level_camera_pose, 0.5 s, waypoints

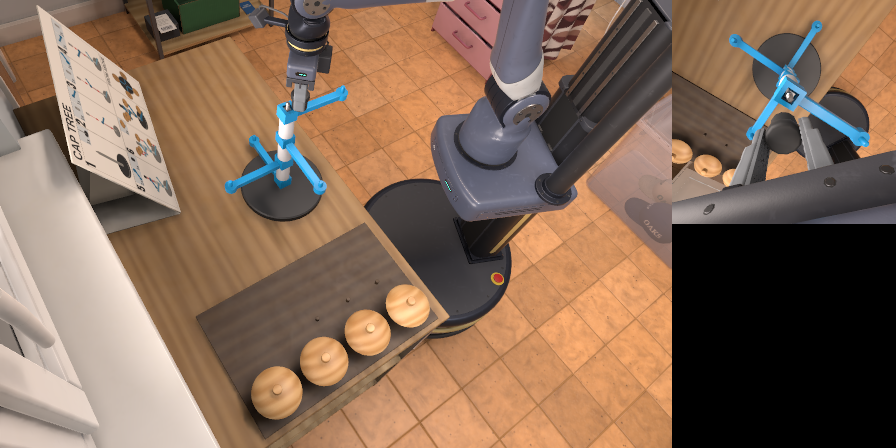R 25 673 642, 0 100 0, 8 0 100, 34. Base. Camera 1005, 12 87 48, 99 -13 0
R506668410500600500508500600034 B500500500

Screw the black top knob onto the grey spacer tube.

R501670414500600501509499600022
